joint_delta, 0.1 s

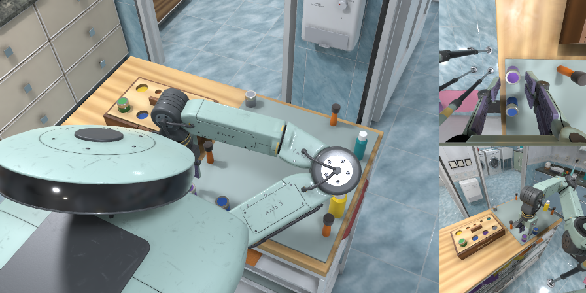R joints 47 105 -57 141 -55 97 10, 443 123 89, 0 0 -100, 100 1 0, 48. Torso joints 619. Base. Camera -87 -342 997, 55 36 -75, 48 -88 -8

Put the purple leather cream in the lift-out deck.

R503486466522467483503500 B500500500
